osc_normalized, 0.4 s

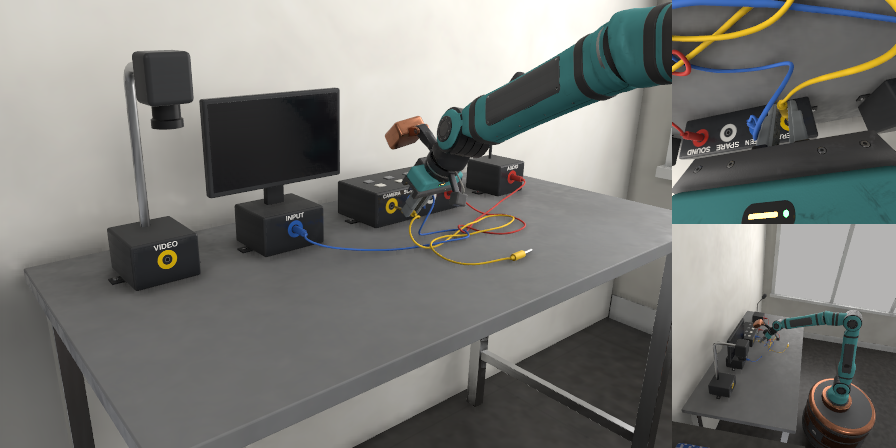R 793 -120 853, 59 1 -80, -1 100 0, 12. Camera -95 719 1235, 77 -56 -32, -59 -81 -1

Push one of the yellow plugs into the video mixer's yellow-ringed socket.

[0.096, 0.001, 0.000, 0.000, 0.000, 0.000, 1.00]
